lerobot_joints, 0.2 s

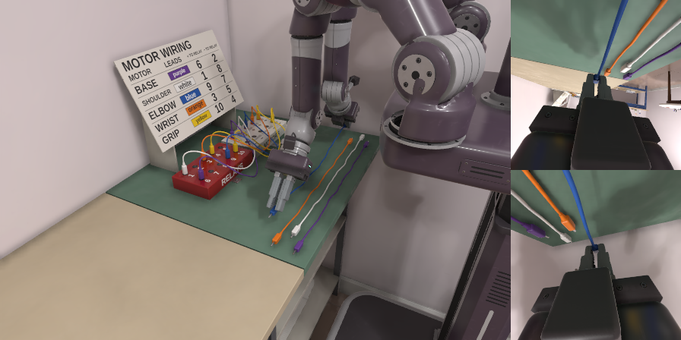R joints -14 33 58 91 -79 44 5, 333 -279 54, 2 -69 -72, 100 -1 3, 11. L joints -24 40 46 95 -69 43 5, 331 224 54, 1 68 -73, -100 -2 -3, 11. Torso joints 789. Base. Camera 17 814 565, 45 -72 -53, -86 -50 -4
{"right_j1.pos": -13.7, "right_j2.pos": 33.1, "right_j3.pos": 57.7, "right_j4.pos": 90.5, "right_j5.pos": -79.4, "right_j6.pos": 43.6, "right_j7.pos": 5.0, "right_grip.pos": 12, "left_j1.pos": -23.7, "left_j2.pos": 40.0, "left_j3.pos": 46.1, "left_j4.pos": 95.4, "left_j5.pos": -68.9, "left_j6.pos": 42.6, "left_j7.pos": 4.8, "left_grip.pos": 12, "t1.pos": 788.6, "forward.pos": 0.0, "left.pos": 0.0, "turn_left.pos": 0.0}

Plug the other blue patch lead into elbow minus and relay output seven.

{"right_j1.pos": -11.8, "right_j2.pos": 20.8, "right_j3.pos": 52.8, "right_j4.pos": 99.5, "right_j5.pos": -72.2, "right_j6.pos": 37.5, "right_j7.pos": 1.2, "right_grip.pos": 0, "left_j1.pos": -19.7, "left_j2.pos": 27.6, "left_j3.pos": 42.8, "left_j4.pos": 103.3, "left_j5.pos": -64.6, "left_j6.pos": 37.4, "left_j7.pos": 2.0, "left_grip.pos": 0, "t1.pos": 788.6, "forward.pos": 0.1, "left.pos": 0.0, "turn_left.pos": 0.0}
